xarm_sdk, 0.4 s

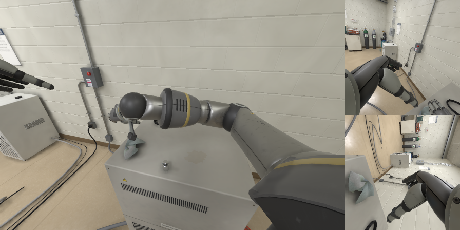R 589 -102 208, 59 -42 -69, 61 79 4, 81, tips 13 -11 103, 17 86 105, 3 90 105, -10 90 102, -24 86 87. L 538 83 402, 51 -61 -61, -81 -59 -9, 81, tips 13 10 103, 18 -89 104, 3 -89 105, -11 -90 102, -24 -88 86. Camera 118 -46 478, 76 -44 -48, -50 -86 0
right.set_servo_cartesian([588.7, -102.5, 208.1, 176.6, 46.0, 139.8])
right.set_gripper_position(850)
right.move_thumb(12.5, -10.6, 103.2)
right.move_index(17.4, 85.8, 105.3)
right.move_middle(2.9, 90.4, 105.1)
right.move_ring(-10.2, 90.4, 102.1)
right.move_little(-23.5, 86.5, 86.5)
left.set_servo_cartesian([538.4, 83.5, 401.9, -171.7, -52.0, -60.5])
left.set_gripper_position(850)
left.move_thumb(12.6, 10.3, 103.3)
left.move_index(17.7, -89.0, 104.3)
left.move_middle(3.3, -89.5, 105.3)
left.move_ring(-10.6, -90.1, 102.1)
left.move_little(-23.7, -87.8, 85.8)

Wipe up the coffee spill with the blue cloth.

finish()
